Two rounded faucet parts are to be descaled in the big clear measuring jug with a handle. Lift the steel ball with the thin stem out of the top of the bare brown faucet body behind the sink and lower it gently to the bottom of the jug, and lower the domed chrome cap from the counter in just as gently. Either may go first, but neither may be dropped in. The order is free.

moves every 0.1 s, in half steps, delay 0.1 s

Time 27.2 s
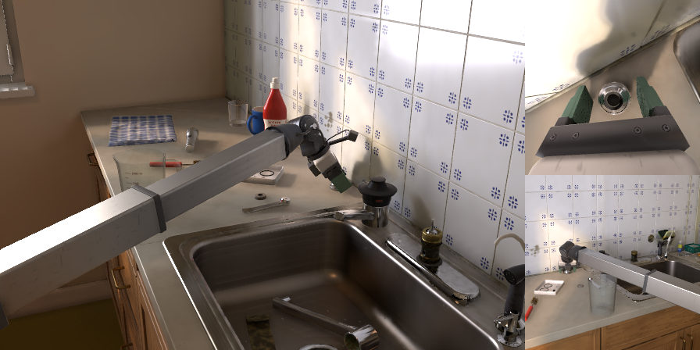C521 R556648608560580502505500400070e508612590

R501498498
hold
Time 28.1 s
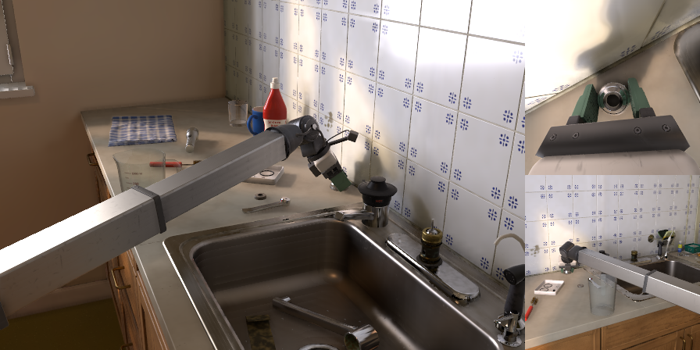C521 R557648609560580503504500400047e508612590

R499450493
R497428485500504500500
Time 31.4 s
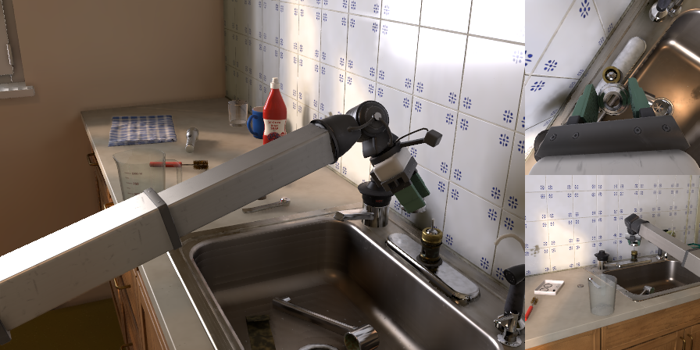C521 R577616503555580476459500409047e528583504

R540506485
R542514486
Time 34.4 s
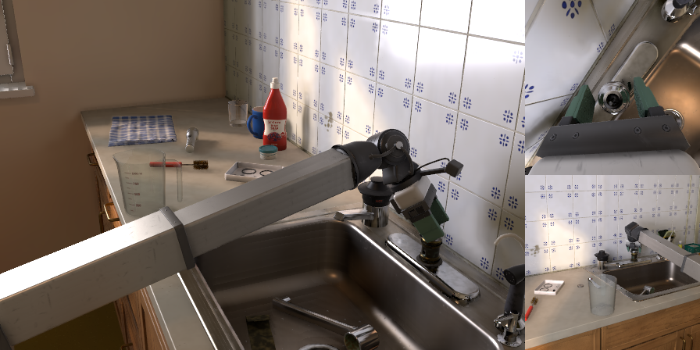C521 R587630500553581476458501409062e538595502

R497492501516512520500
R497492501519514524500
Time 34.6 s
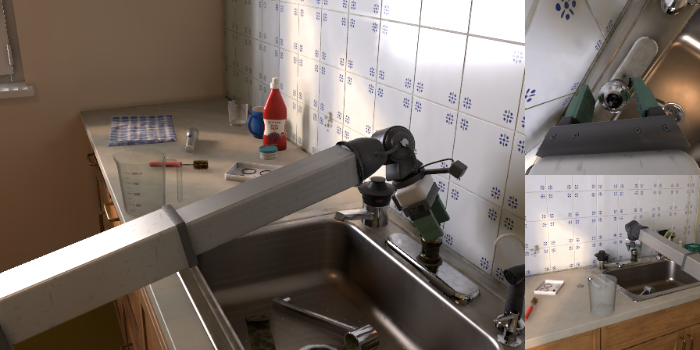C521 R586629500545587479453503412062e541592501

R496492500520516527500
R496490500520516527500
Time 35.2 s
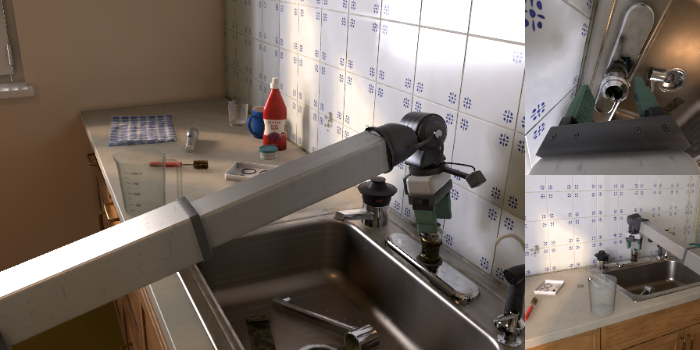C521 R585626501515599493436504423062e554584496

R496490500512516525500
R497492501508512518500
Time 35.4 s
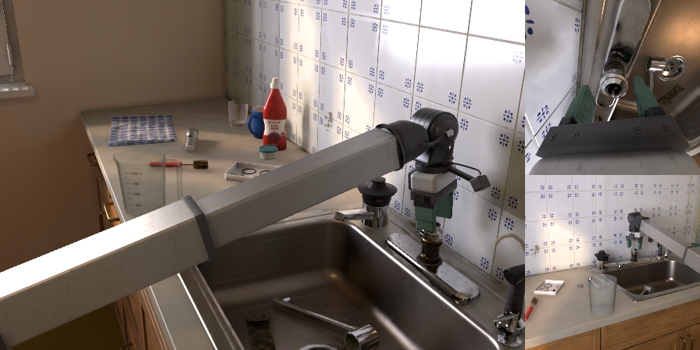C521 R584626501505600497431501427062e559583495

R498494499507508513500
hold
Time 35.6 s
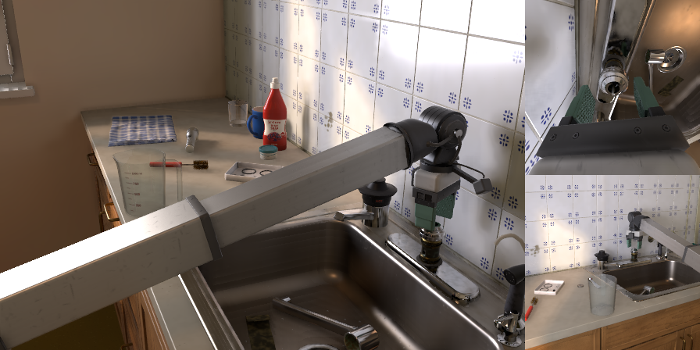C521 R584625502500600500429500430062e561582494

hold
R498496499
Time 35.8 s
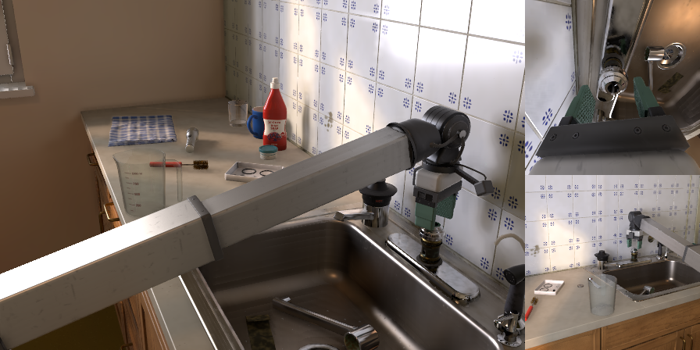C521 R584625502500600500429500430062e561582493

hold
R499496497500500500460
R501498498500500500460
R501496498500500500460
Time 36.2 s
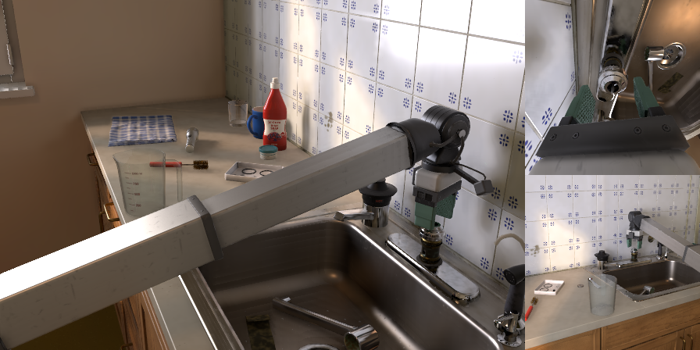C521 R584625502499600500429499430061e561582493

R500496500500500500460
R499496497500500500478
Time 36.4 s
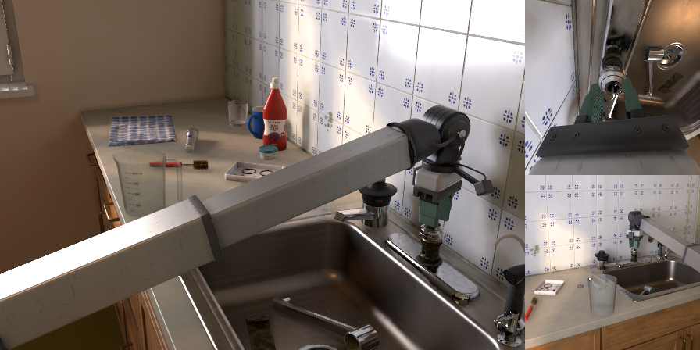C521 R584625502499600500429499430022e561582494

R499498497
hold
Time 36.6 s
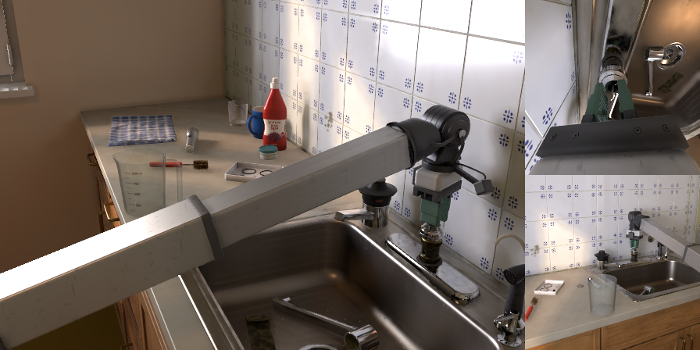C521 R584625502499600500429499430003e561582493

hold
hold
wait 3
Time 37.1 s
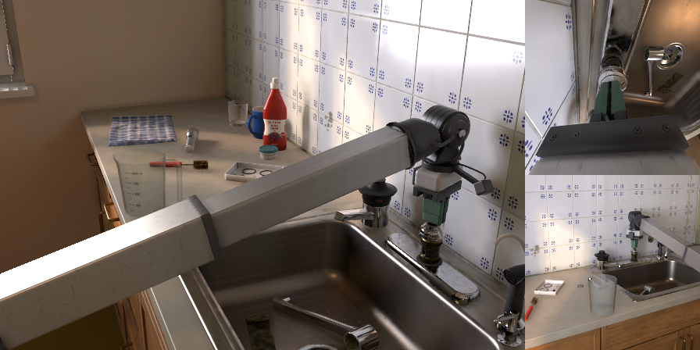C521 R584625502499600500429499430003e561582494

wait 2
R499492497
R499484497
R499482497
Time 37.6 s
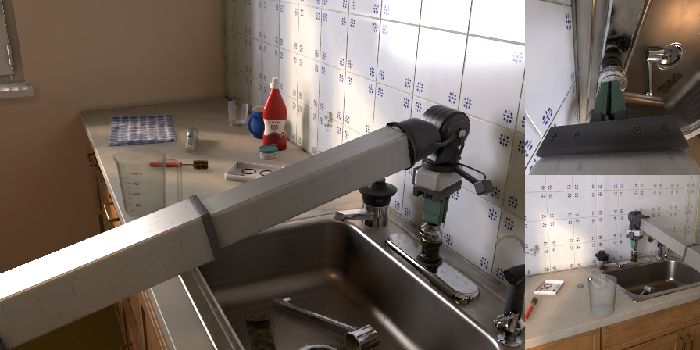C521 R584625502499600500429499430003e561582494

R501486498
R500490500
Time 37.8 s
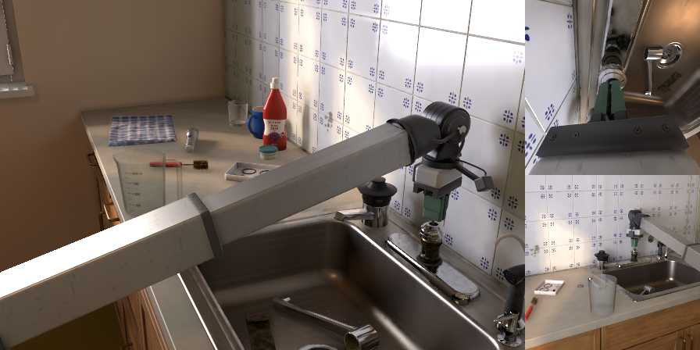C521 R584623502499600500429499430003e561580493

R500490500
R498490499
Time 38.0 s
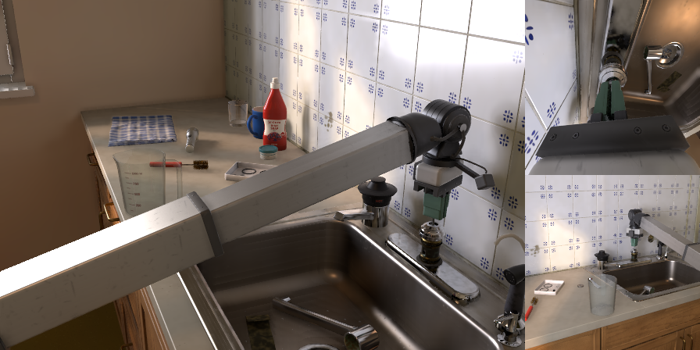C521 R584622502499600500429499430003e561579494

R498484499
R499470497
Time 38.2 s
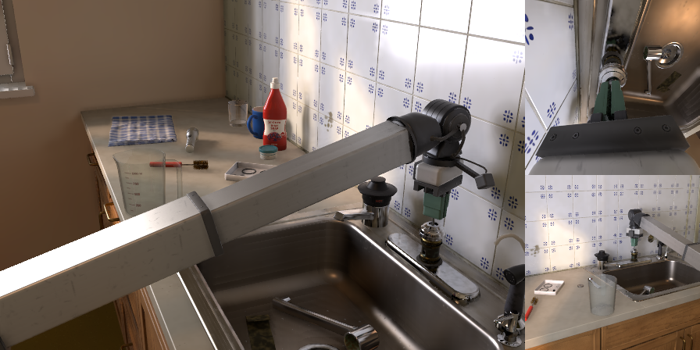C521 R584622502499600499429499430003e561579494

R498452499
R491442504501500498500
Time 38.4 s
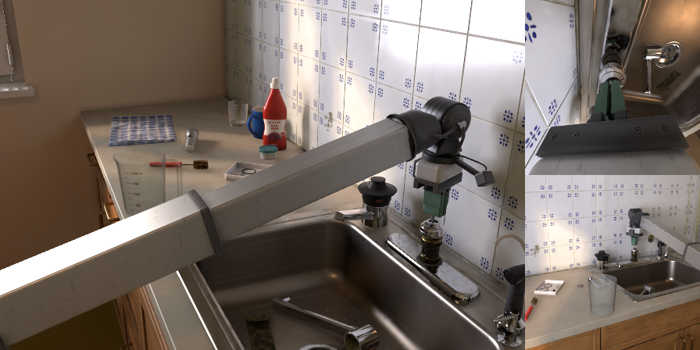C521 R584619502500600500429499430003e561577494

R476432510
R447442522505502496500
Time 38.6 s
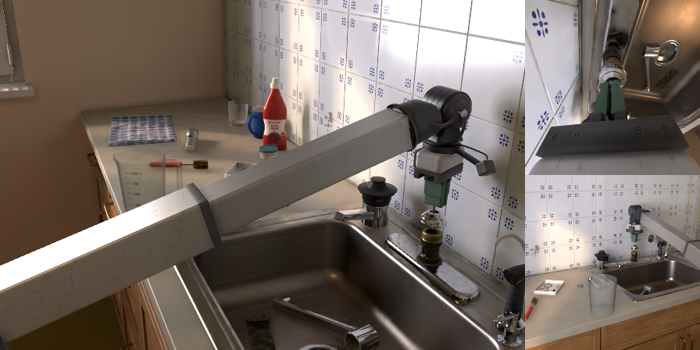C521 R583612503500600500429500430003e559568495

R423462534506504494500
R408476541506506492500
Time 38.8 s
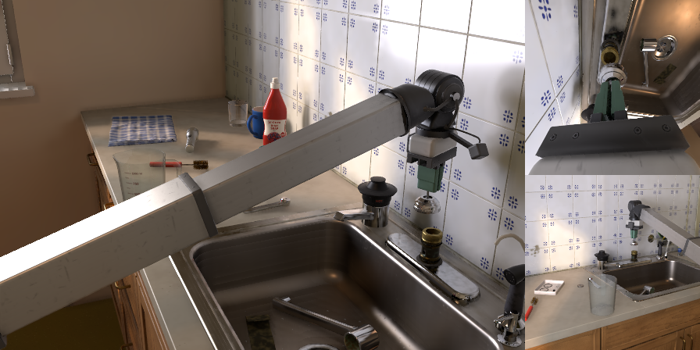C521 R576607506502600502428503430003e550565497

R407484543506506492500
R404488544506506492500
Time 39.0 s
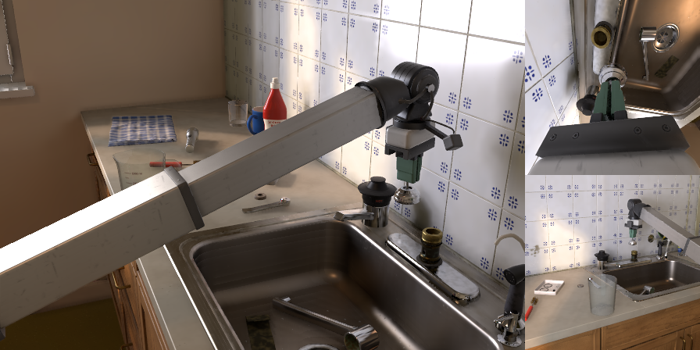C521 R566605511505600504427506432003e538564500

R404488544508506493500
R403486545508504493500
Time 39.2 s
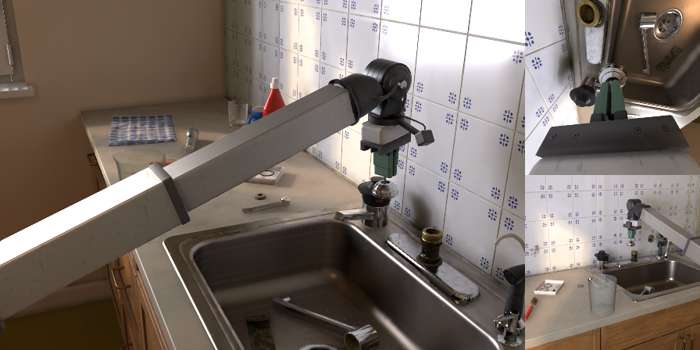C521 R558604514508600505426509434003e533563502

R407486543506504492500
R404488544506506492500
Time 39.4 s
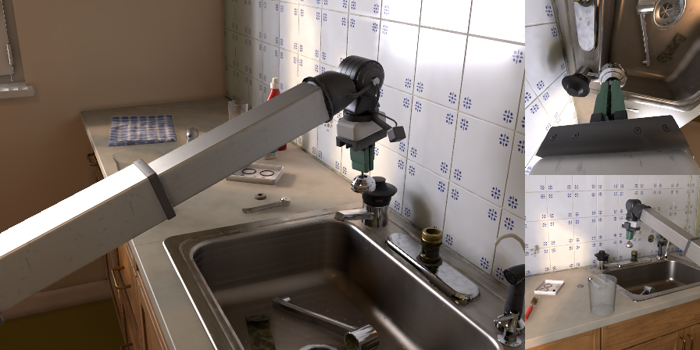C521 R548603520510599508425513435003e521563505

R404490544508506493500
R404488544508504493500
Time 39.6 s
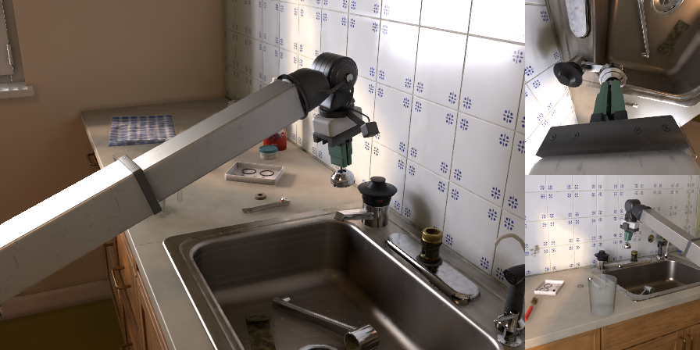C521 R535602526515598511424518438003e504562510

R406488545507504495500
R404490544506506497500
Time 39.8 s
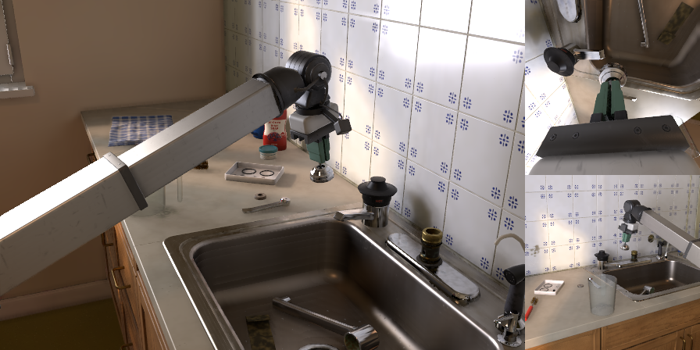C521 R524601531517598513423522440003e493562513

R404490544506504497500
R404490544505504498500
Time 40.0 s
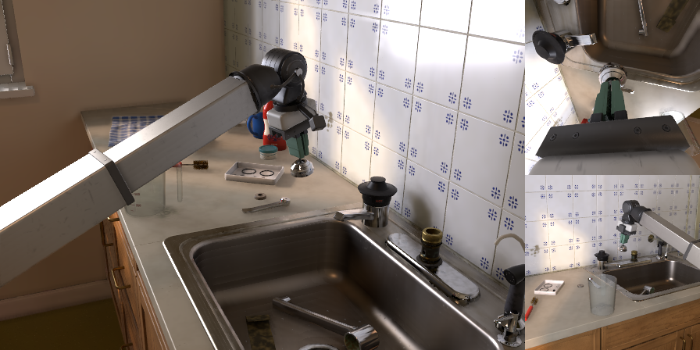C521 R514600536519597515422524442003e482562517

R404490544505506498500
R404492544505504498500
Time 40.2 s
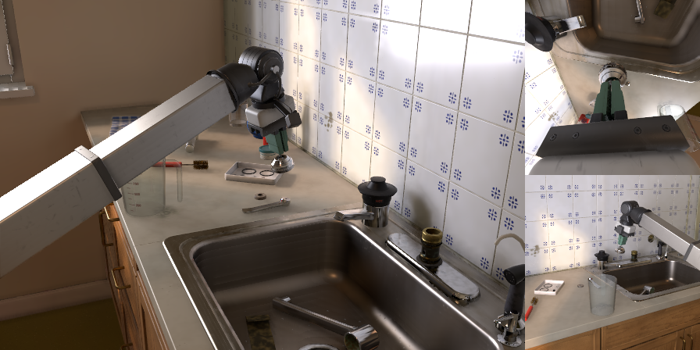C521 R503599541520597516421525444003e472562521

R402492543506504501500
R402492543505504503500
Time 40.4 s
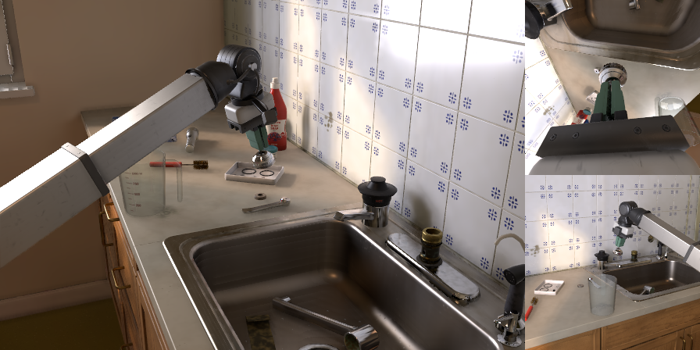C521 R493599546521596518421527445003e462562524

R404494544505504503500
R404496544503504504500
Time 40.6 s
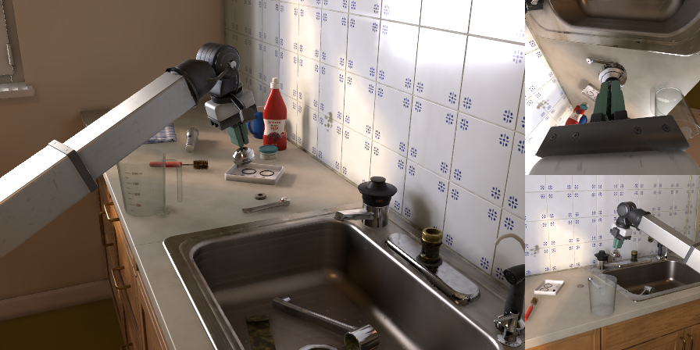C521 R485598550520596519420527447003e457561526

R402494543502506505500
R402496543501506507500
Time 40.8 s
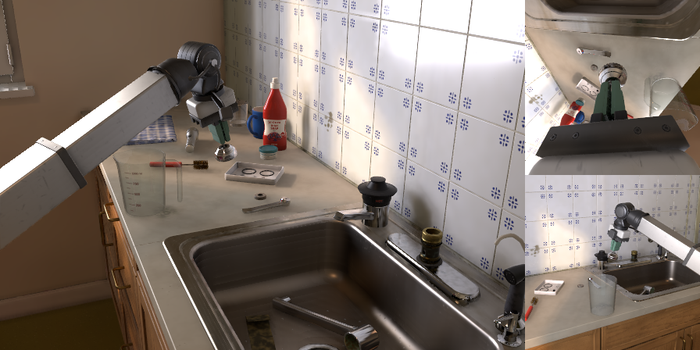C521 R471598557519596519418527449003e443561532

R402498543498504508500
R400500542494504511500
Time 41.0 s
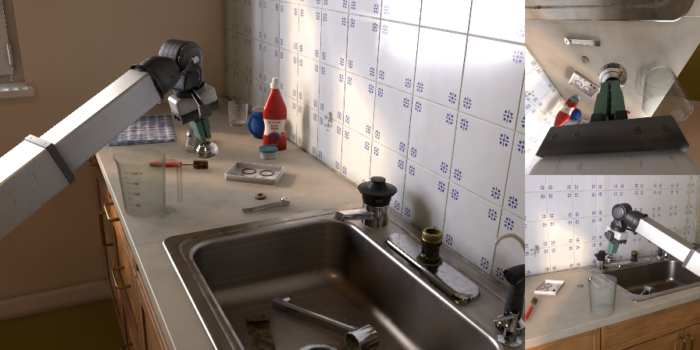C521 R461598562517597519416524451003e434561537

R401502540491504513500
R402504538485504515500
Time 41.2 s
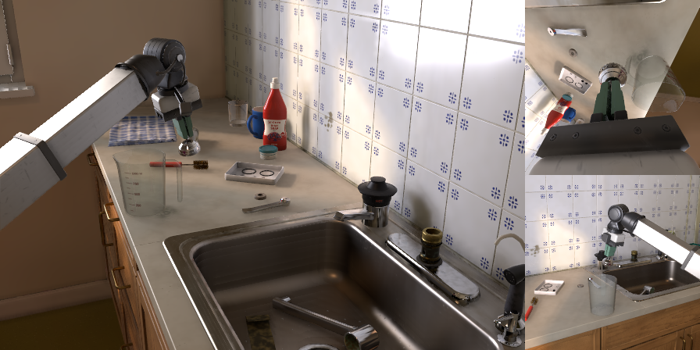C521 R452599565515598517415521451003e430561540

R408506537485506515500
R422504531488504514500
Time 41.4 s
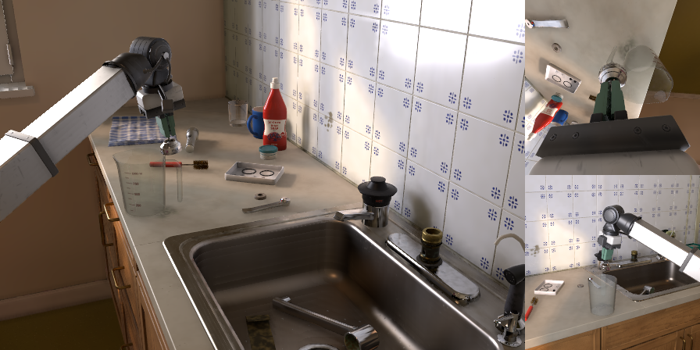C521 R442599570510599511414514452003e422561546

R439502524490502510500
R458500514492502507500
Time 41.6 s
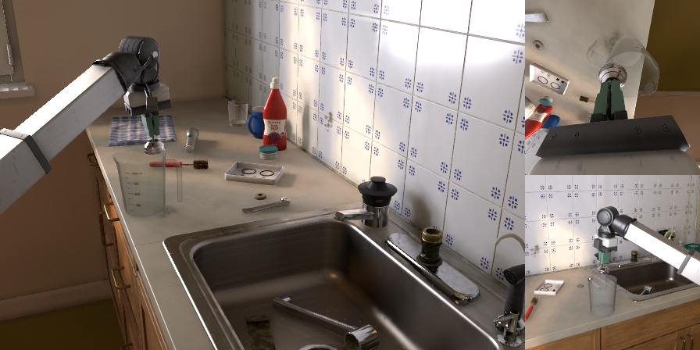C521 R433600574505600506412507453003e417562552

R472500510495502504500
R485498503498502504500
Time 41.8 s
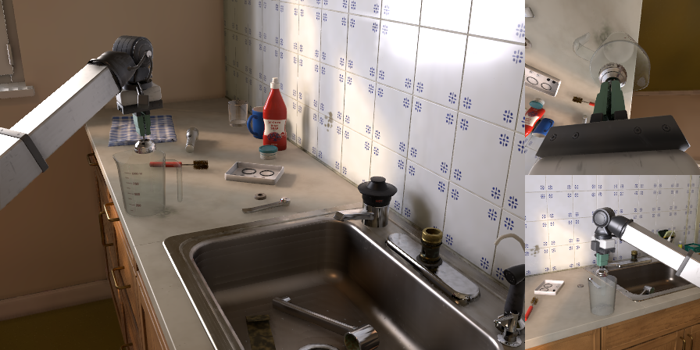C521 R428601576502600503412503453003e413562555

R493496501
R496496500
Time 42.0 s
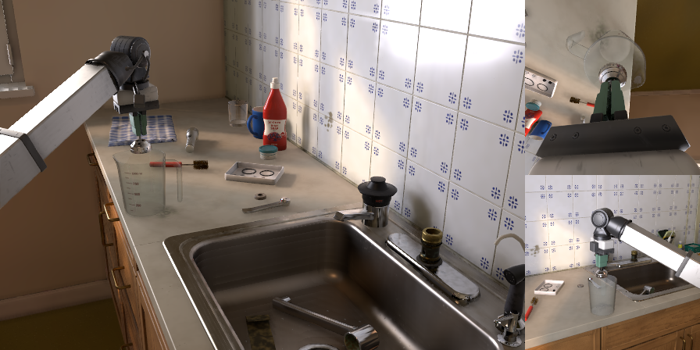C521 R425601577501600502411502454003e412562556

hold
hold
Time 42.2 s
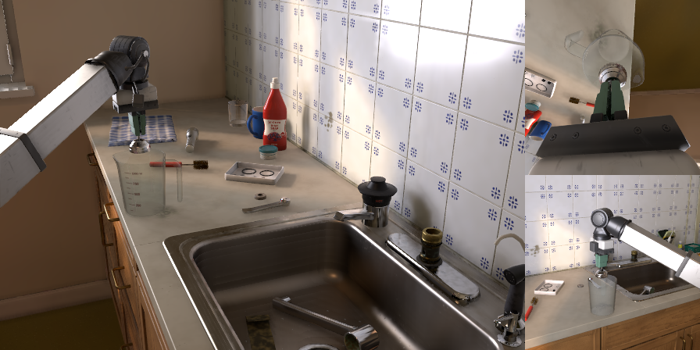C521 R425601577501600502411502454003e411562557

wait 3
R502496496
hold
R502496496
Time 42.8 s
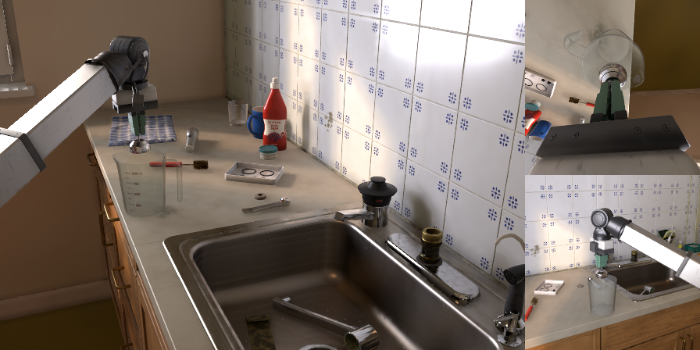C521 R425601577501600502411502454003e412562557

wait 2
R502506496499500502500
R501520494
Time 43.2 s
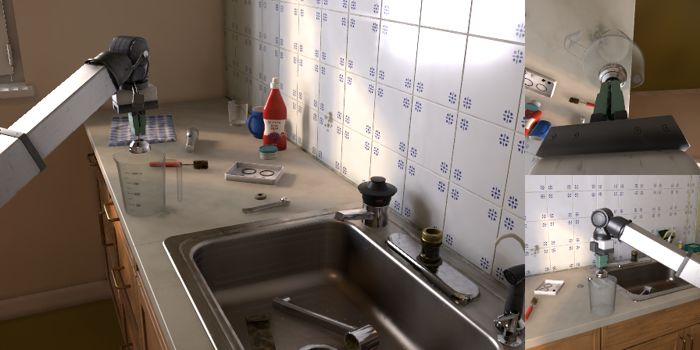C521 R425601577501600502411501454003e412563556

R500538491497498501500
R499554490497498501500
